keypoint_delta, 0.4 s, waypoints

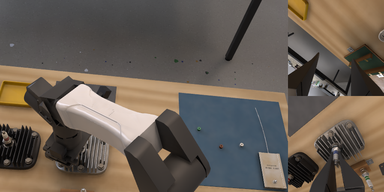R -67 764 381, -1 100 1, 91 1 -41, 13. L -487 712 496, 21 85 48, -88 38 -29, 75. Camera 832, 10 82 57, 99 -12 0

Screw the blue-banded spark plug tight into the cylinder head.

R500500501513500507487500490 L500500500500500500500500500
